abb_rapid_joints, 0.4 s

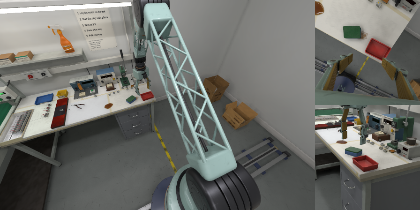R joints 2 56 85 -1 40 -23, 922 -36 152, -1 -1 -100, 37 -93 1, 120. Torso joints 228. Camera 53 179 896, 62 -26 -74, -39 -92 0
MoveAbsJ [2.0,55.8,84.6,-1.0,40.2,-22.9], vmax, fine, tool0;
g_MoveTo 120.0;
Set_torso [227.7];

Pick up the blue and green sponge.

MoveAbsJ [-3.2,59.8,77.8,0.2,42.2,-22.3], vmax, fine, tool0;
